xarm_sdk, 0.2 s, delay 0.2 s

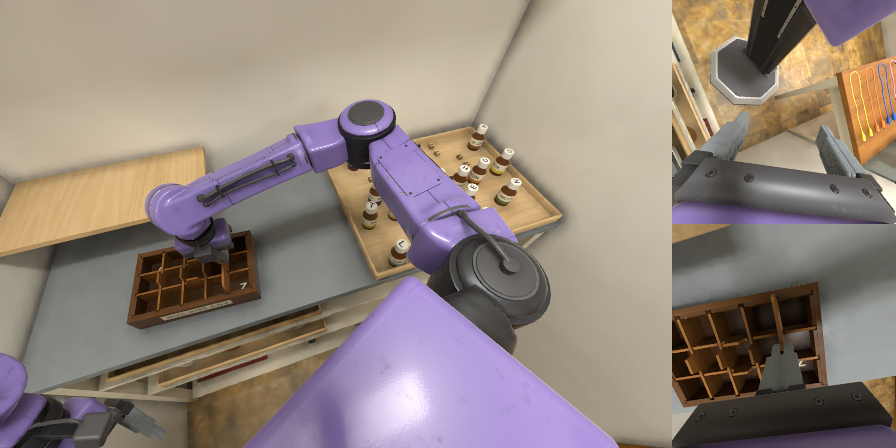R 495 -63 90, 10 -6 -99, -48 -88 0, 3. L 238 200 165, -50 1 -86, -54 77 32, 94. Base. Head -44 55. Camera 101 -50 640, 41 -40 -82, -69 -72 0
right.set_servo_cartesian([495.0, -63.4, 90.0, 179.9, -6.9, -28.4])
right.set_gripper_position(29)
left.set_servo_cartesian([238.4, 200.2, 165.5, 159.6, -22.7, -136.7])
left.set_gripper_position(850)
base.move(0.0, 0.0, 0.0)
head.move(-44.0, 55.2)

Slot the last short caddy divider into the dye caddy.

right.set_servo_cartesian([493.9, -62.4, 73.6, 179.9, -9.9, -28.5])
right.set_gripper_position(2)
left.set_servo_cartesian([239.2, 199.8, 165.4, 159.6, -22.7, -136.7])
